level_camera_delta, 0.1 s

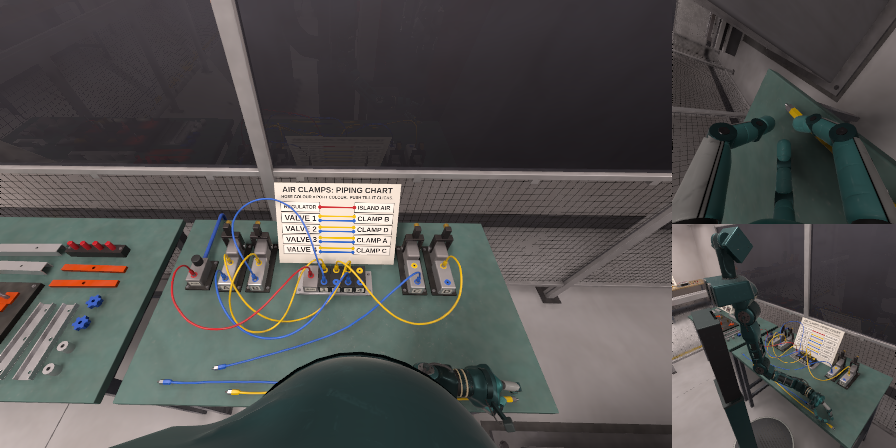R 440 825 104, 79 61 -3, -61 79 3, 26, tips 0 -21 153, 18 11 152, -19 11 153. Base. Head 13 51. Camera 869, 0 78 63, 100 0 0

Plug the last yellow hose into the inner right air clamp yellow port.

R516510488500498500501i500500500m500500500 E500500
